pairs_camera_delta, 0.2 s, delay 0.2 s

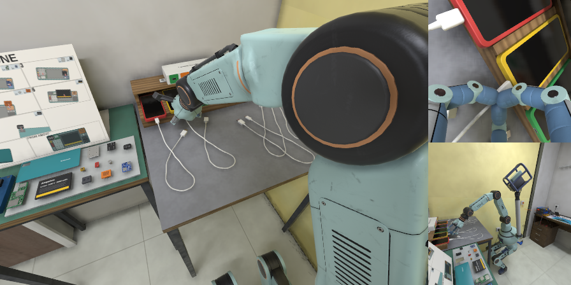R -114 -105 681, -29 10 95, 62 -74 26, 0, tips 0 -10 132, 4 2 130, -9 4 131. Base. Head -22 47. Camera 467, 0 -69 -73

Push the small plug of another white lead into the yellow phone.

position x=+1 y=+2 z=-2 rotation rx=+0.2 ry=-0.1 rz=+0.1 grip=-1 thumb thumb_x=+0 thumb_y=+9 thumb_z=-5 index index_x=-8 index_y=-5 index_z=-6 middle middle_x=+10 middle_y=-5 middle_z=-6 | base forward=+1 left=+0 turn_left=+0.0
